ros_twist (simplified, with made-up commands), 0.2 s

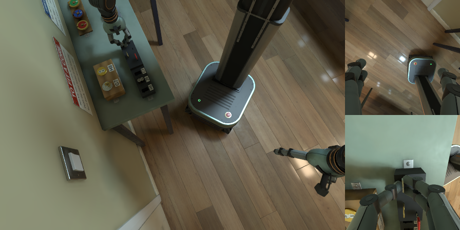R 302 -485 63, 4 5 -100, -80 60 0, 0, tips 0 -8 147, 12 8 147, -12 9 147. L 471 326 221, 0 0 -100, 0 -100 0, 126, tips 0 75 145, 12 -74 147, -12 -74 147. Base. Camera 668 32 863, -21 -18 -96, -49 87 -5

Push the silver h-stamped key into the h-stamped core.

right_twist: {linear: {x: 0.000, y: 0.000, z: 0.000}, angular: {x: 0.00, y: 0.00, z: 0.00}}
right_gripper: {position: 0.000}
right_thumb: {thumb_x: 0.000, thumb_y: 0.089, thumb_z: -0.047}
right_index: {index_x: 0.000, index_y: -0.047, index_z: -0.032}
right_middle: {middle_x: 0.000, middle_y: -0.048, middle_z: -0.033}
left_twist: {linear: {x: 0.000, y: 0.000, z: 0.000}, angular: {x: 0.00, y: 0.00, z: 0.00}}
left_gripper: {position: 0.126}
left_thumb: {thumb_x: 0.000, thumb_y: 0.000, thumb_z: 0.000}
left_index: {index_x: 0.000, index_y: 0.000, index_z: 0.000}
left_middle: {middle_x: 0.000, middle_y: 0.000, middle_z: 0.000}
cmd_vel: {linear: {x: 0.000, y: 0.000}, angular: {z: 0.00}}
